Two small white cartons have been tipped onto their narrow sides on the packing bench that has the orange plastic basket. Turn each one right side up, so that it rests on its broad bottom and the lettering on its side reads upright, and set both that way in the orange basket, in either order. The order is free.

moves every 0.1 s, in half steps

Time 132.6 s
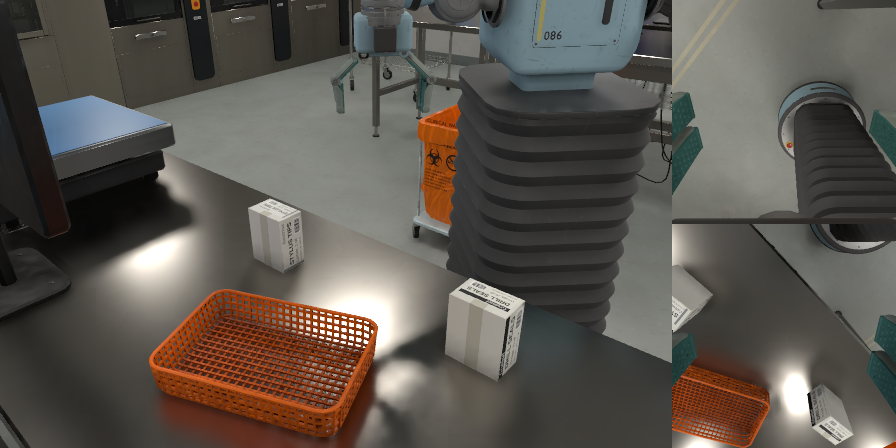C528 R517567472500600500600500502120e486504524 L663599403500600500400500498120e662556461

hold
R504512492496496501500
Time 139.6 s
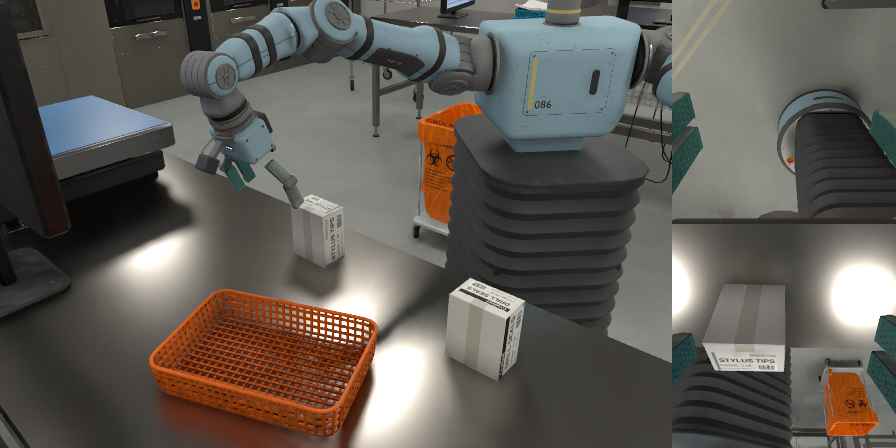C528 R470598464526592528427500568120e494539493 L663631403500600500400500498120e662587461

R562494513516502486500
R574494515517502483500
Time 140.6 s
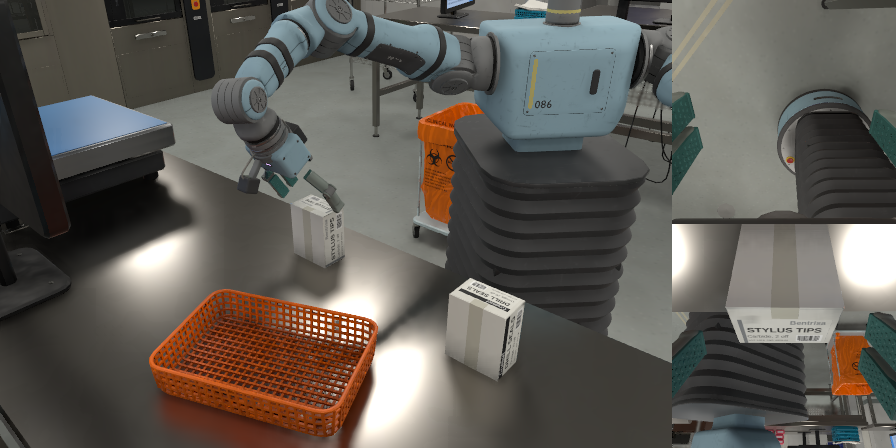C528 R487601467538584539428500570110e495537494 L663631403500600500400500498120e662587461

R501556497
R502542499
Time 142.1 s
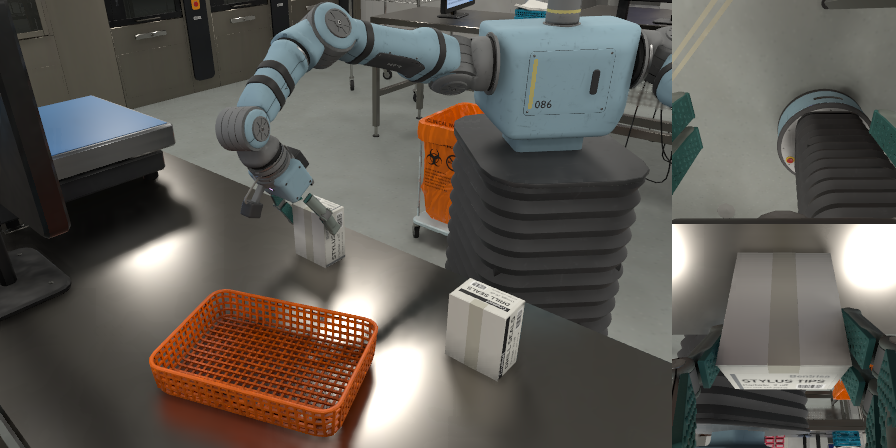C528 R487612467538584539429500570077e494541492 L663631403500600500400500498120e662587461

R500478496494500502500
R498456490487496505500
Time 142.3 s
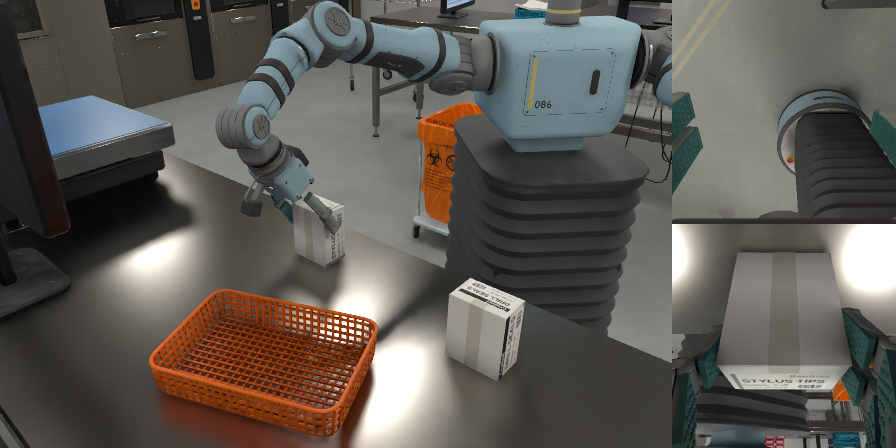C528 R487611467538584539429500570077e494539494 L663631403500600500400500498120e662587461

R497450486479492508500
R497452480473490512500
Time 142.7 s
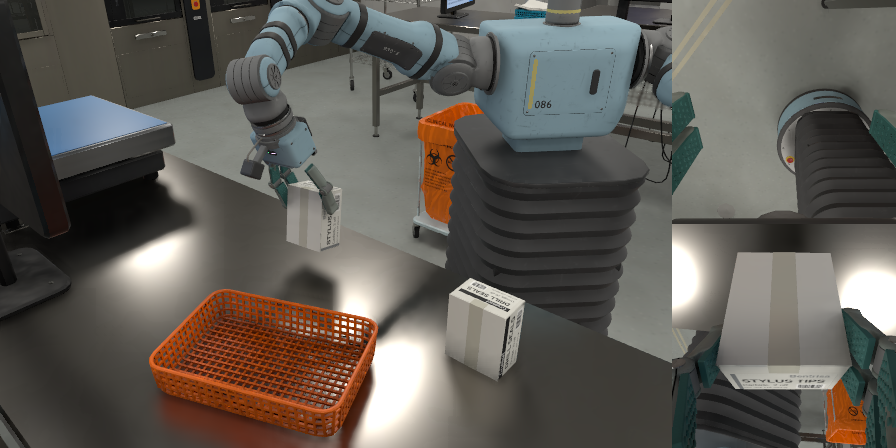C528 R486600462527594522423507564076e492533504 L663631403500600500400500498120e662587461

R497470469468490512500
R496470467469490514500 L500500500
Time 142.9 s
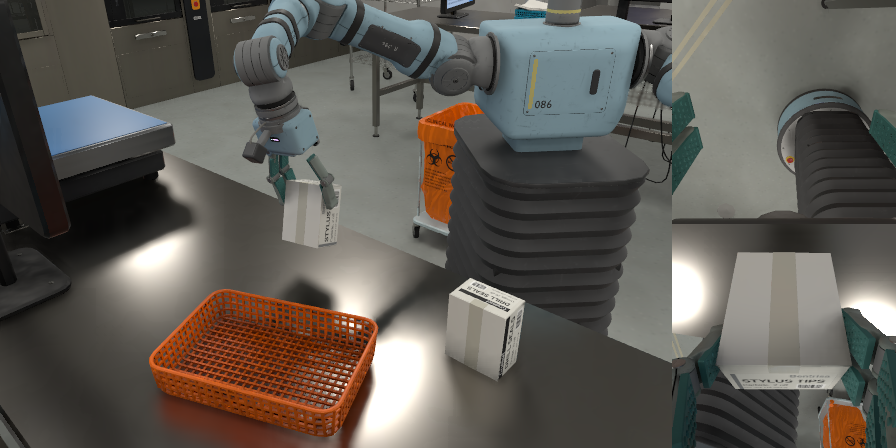C528 R486596458521597511420511559076e490532509 L663631403500600500400500498120e662587461

R496472465468492512500
R496474465466492513500
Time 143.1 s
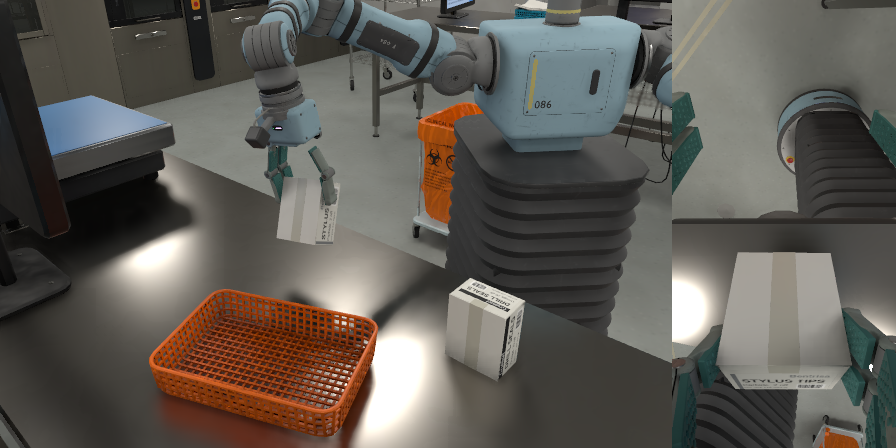C528 R486594456517598503418513556076e490531513 L663631403500600500400500498120e662587461

R496480465466490513500
R492484462466490513500
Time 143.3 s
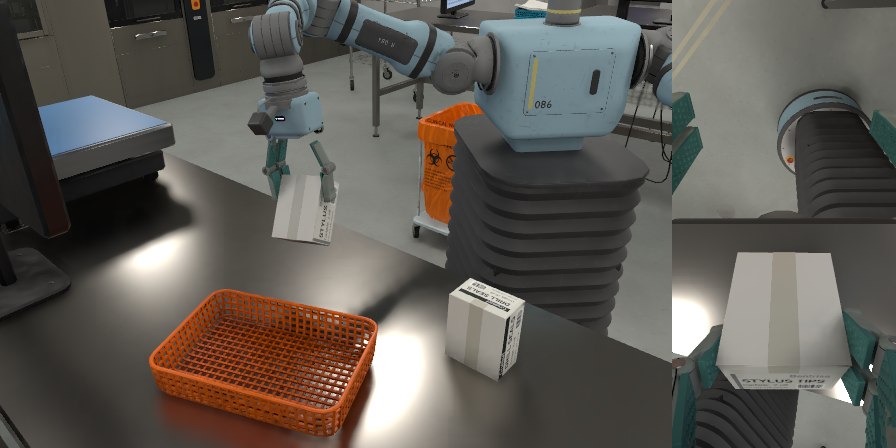C528 R485591451511599488415516550076e488533517 L663631403500600500400500498120e662587461

R492490460466490513500
R491496459469490514500
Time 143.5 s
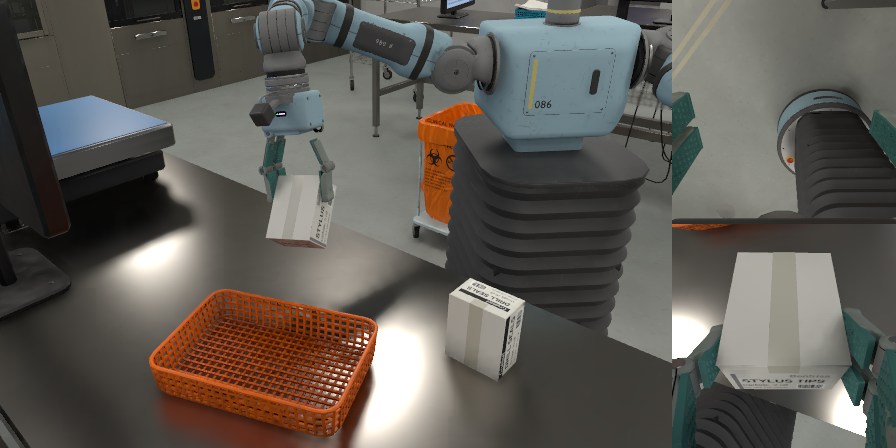C528 R484590446507597476412518545076e486537520 L663631403500600500400500498120e662587461

R490502455467488514500
R491510452466488513500
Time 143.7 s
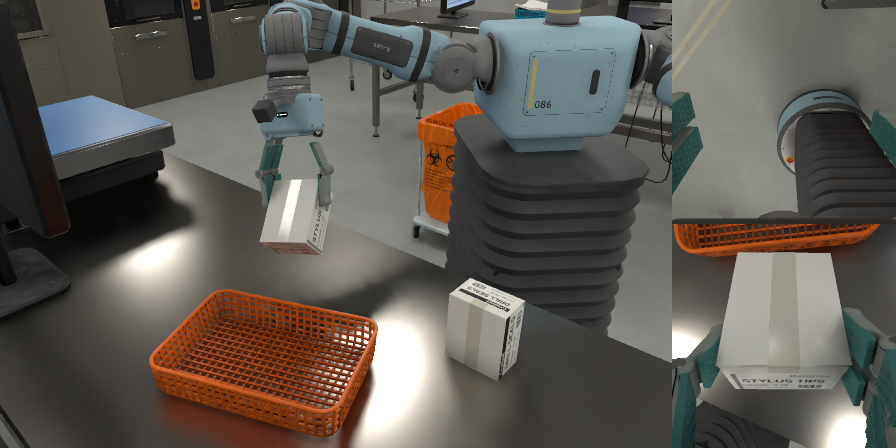C528 R483590442503593464409518538076e484542522 L663631403500600500400500498120e662587461

R494518443466490513500
R494526438466490513500e488598485
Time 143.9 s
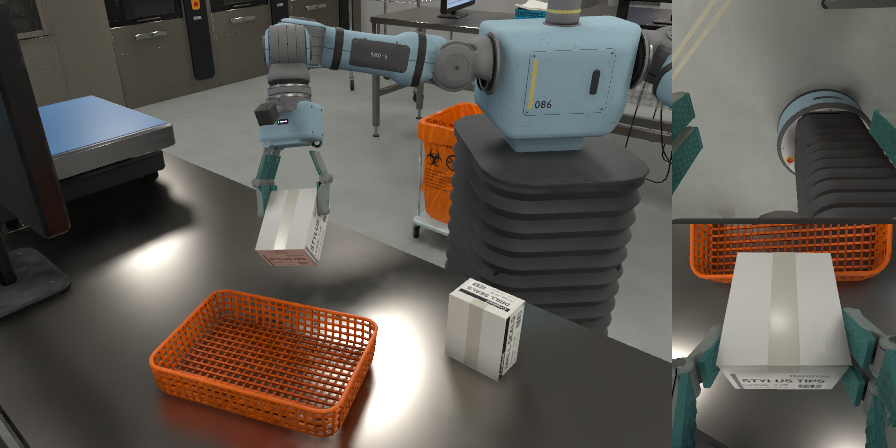C528 R482592435501588453407518532076e482550522 L663631403500600500400500498120e662587461

R498528430466490513500e495636476
R504530419464492513500
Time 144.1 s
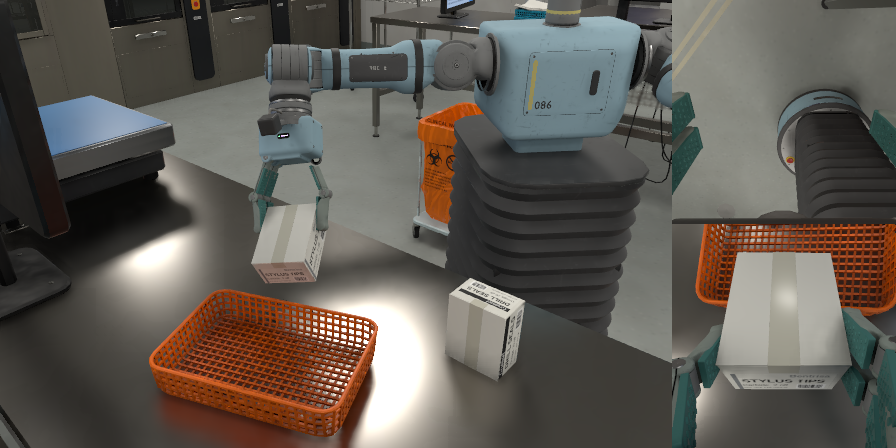C528 R482595428500581442405518525076e481565519 L663631403500600500400500498120e662588461

R509534411465494515500
R514534405466496517500
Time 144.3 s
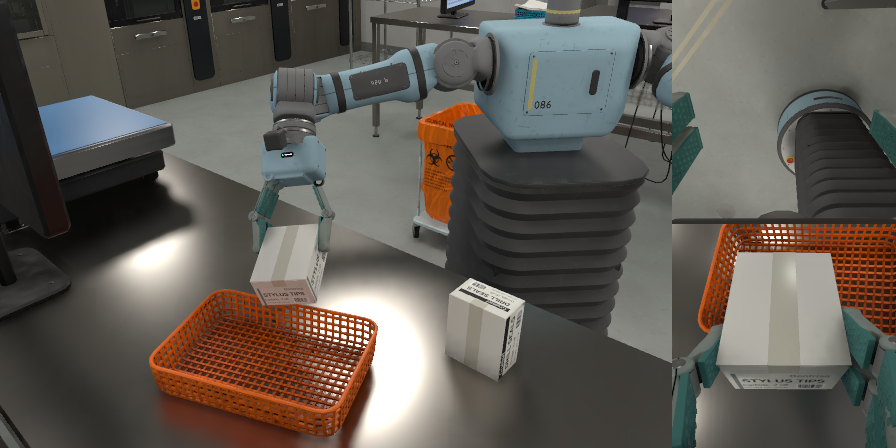C528 R482598419497573432403515520076e484577514 L663631403500600500400500498120e662588461

R517532402469498520500
R519530403472498523500
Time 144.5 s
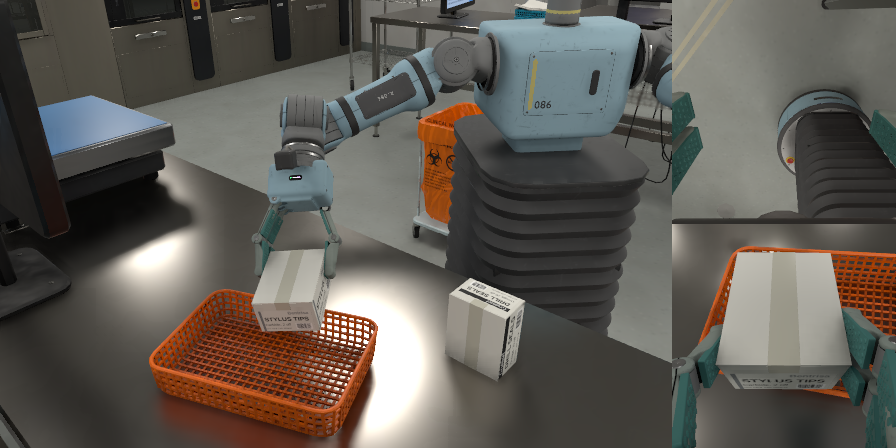C528 R484602408494565424402511517076e490590506 L663631403500600500400500498120e662588461

R521524420480498520500
R519518442487498518500
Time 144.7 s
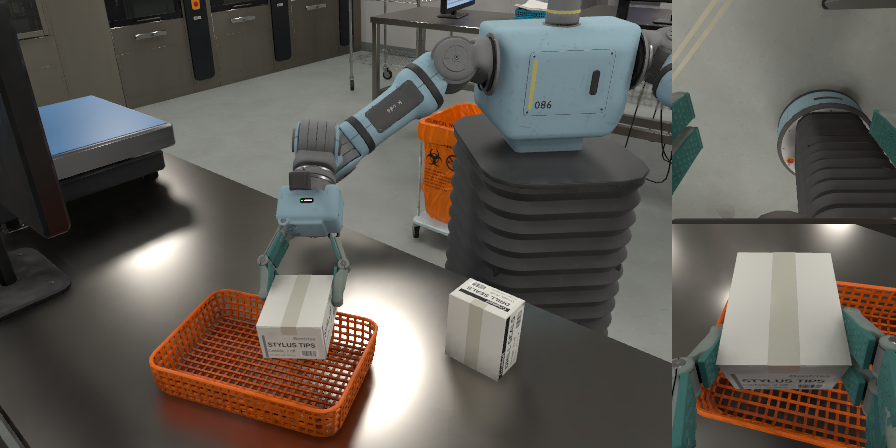C528 R487604398490558419401505515076e497598498 L663631403500600500400500498120e662588461

R511510472493500511500
R504504494
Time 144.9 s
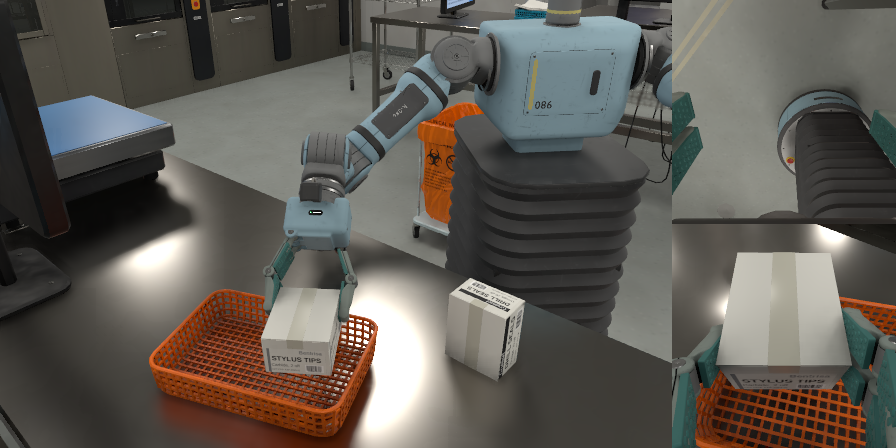C528 R488605394489556418401501515076e500600495 L663631403500600500400500498120e662588461

hold
hold
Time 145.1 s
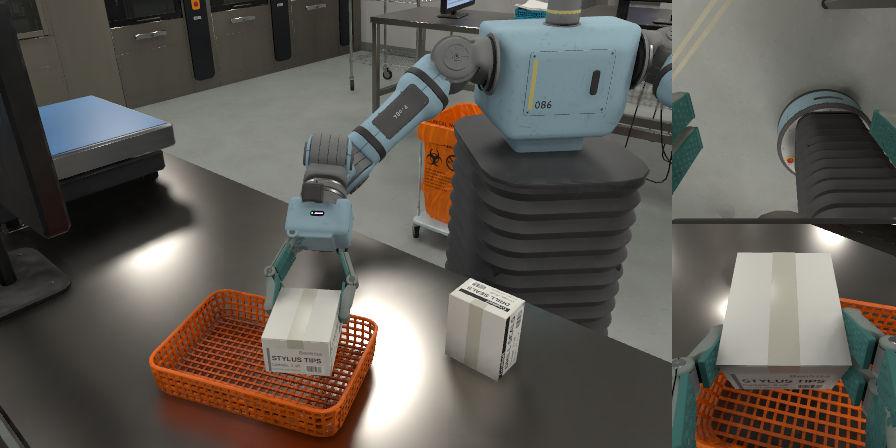C528 R488605394488555417401500515076e500601495 L663631403500600500400500498120e662587461

hold
hold
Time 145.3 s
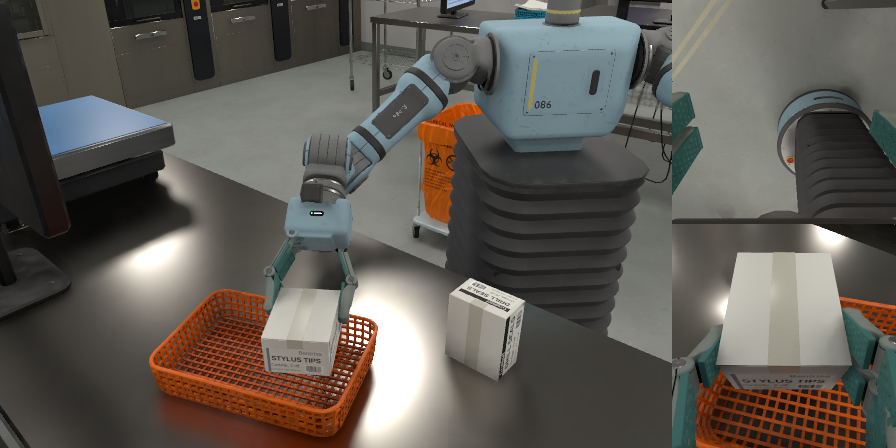C528 R488605394488555417401500515076e500601495 L663631403500600500400500498120e662587461

R496524501
R493548505501500502500
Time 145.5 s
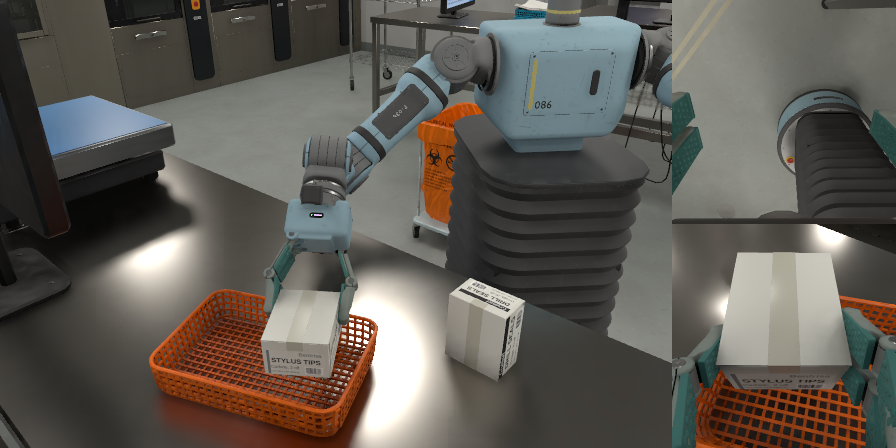C528 R488606394488555417401500515076e501601496 L663631403500600500400500498120e662587461

R493560505
R495562504
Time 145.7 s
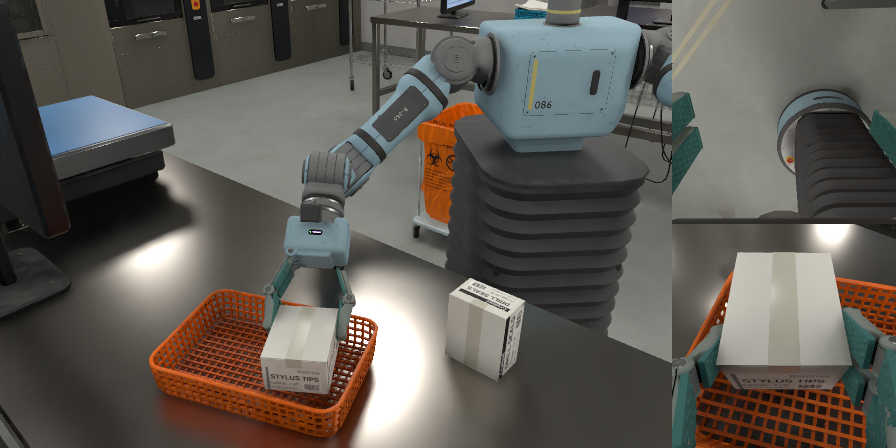C528 R487612395487555418401500515076e501604498 L663631403500600500400500498120e662587461

R500548504500502500500
R501530504
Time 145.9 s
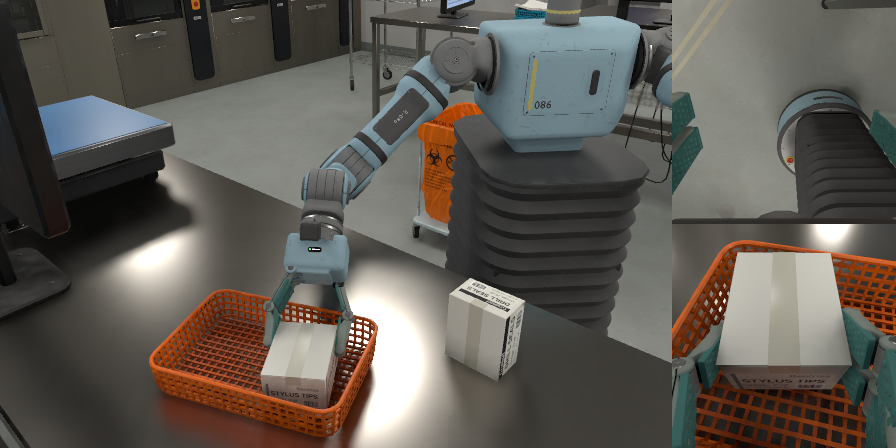C528 R487620395487555417401500515076e502606500 L663631403500600500400500498120e662587461

R501514502
R501504502500500500514
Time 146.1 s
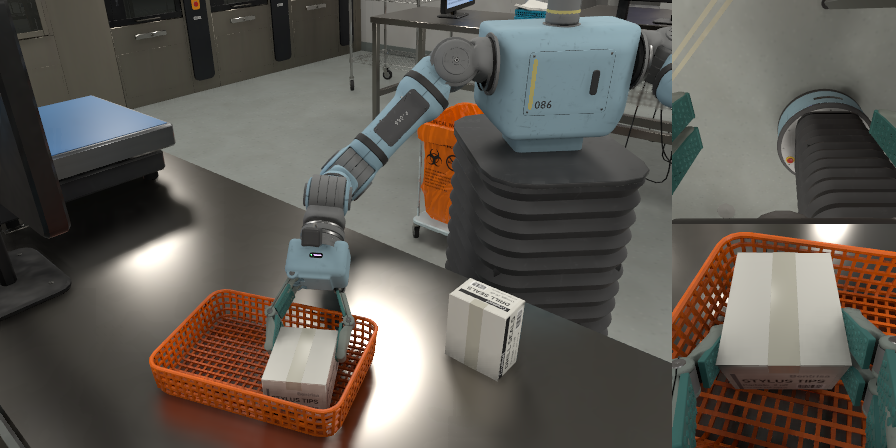C528 R487621395487555417401500516076e502606500 L663631403500600500400500498120e662587461

hold
hold
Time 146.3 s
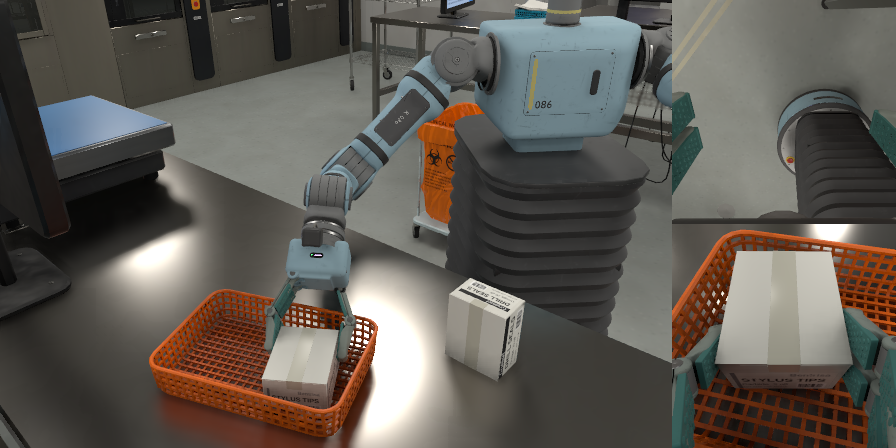C528 R487622395487555417401500516084e502606500 L663631403500600500400500498120e662587461

hold
hold
